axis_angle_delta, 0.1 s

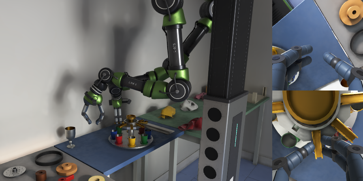R 457 139 922, -10 -4 -99, -69 72 4, 10, tips 0 -13 145, 12 13 146, -12 14 146. L 382 388 1003, 0 0 -100, 64 77 0, 19, tips 0 19 145, 12 -17 146, -12 -18 147. Base. Camera -530 1118 1410, 64 -74 -21, -75 -66 1

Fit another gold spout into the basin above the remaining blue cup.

right position: 0.0 0.0 0.0; gripper: 0.0; thumb: 0.0 0.1 0.0; index: 0.0 -0.1 -0.1; middle: 0.0 -0.1 0.0
left gripper: 1.9; thumb: 0.0 0.0 0.0; index: 0.0 0.0 0.0; middle: 0.0 0.0 0.0
base: 0.0 0.0 0.0
